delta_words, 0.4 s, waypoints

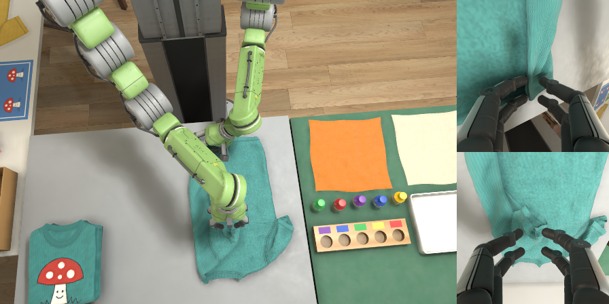R 3 1079 149, 1 99 -14, 100 0 8, 29, tips 18 -23 147, 18 22 146, -18 22 147, -18 -22 147. L -82 1146 402, -52 85 -4, -85 -53 -7, 18, tips 18 17 147, 18 -17 147, -18 -17 147, -18 17 147. Base. Camera 1179, 0 95 32, 100 0 0

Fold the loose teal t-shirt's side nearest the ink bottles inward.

R right 2 up 6 near 2 tipnear 2 ccw 3 open 1i500500500m500500500r500500500 L right 29 up 5 near 1 tipaway 1 tipright 7 close 1i500501500m500500500r500500500 B500500500
